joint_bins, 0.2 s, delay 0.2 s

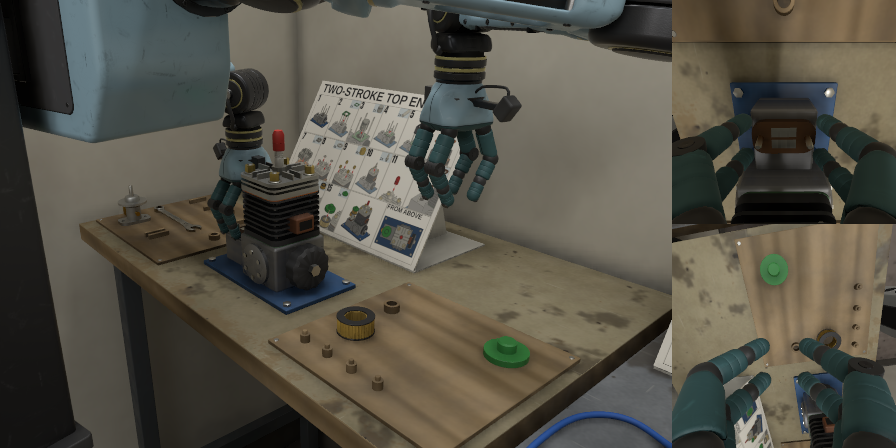R joints 69 67 -77 126 -100 89 78, 382 -234 194, 0 1 -100, -94 34 0, 26, tips 19 -20 130, 19 21 131, -19 21 131, -19 -21 131. L joints 82 41 -114 111 -108 65 63, 389 138 65, 0 -1 -100, 98 -21 0, 58, tips 19 37 131, 19 -37 131, -19 -37 131, -19 37 131. Torso joints 841. Base. Camera -278 -561 412, 74 57 -34, 61 -79 0

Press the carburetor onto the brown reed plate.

128 128 128 128 128 128 128 58 128 128 128 128 128 128 128 128 128 128 128 128 134 140 129 136 132 132 122 136 128 128 128 128 128 128 128 128 128 128 128 128 128 128 128 128
